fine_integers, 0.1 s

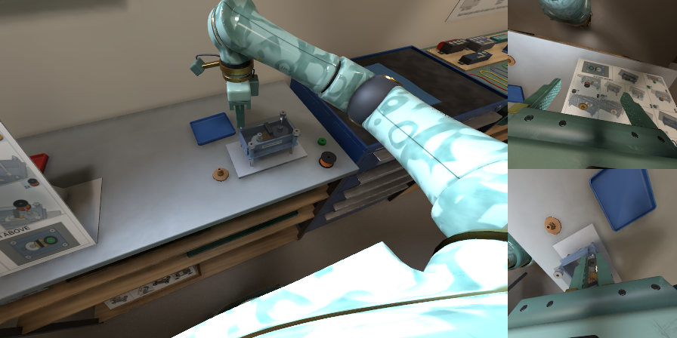R 552 -135 939, 0 1 -100, 97 -26 0, 16. L 402 337 1106, 0 -1 -100, 1 100 -1, 110. Base. Head -21 55. Camera 169 -26 1279, 53 -20 -82, -36 -93 0
55209,-13459,93856,-24860,-19129,-76,1575,40232,33688,110558,135,31408,-129,11000,0,0,0,-3669,9628

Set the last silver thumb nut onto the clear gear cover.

55242,-13494,93653,-24550,-19605,-76,918,40205,33673,110563,135,31410,-130,11000,12,7,-2,-3669,9628
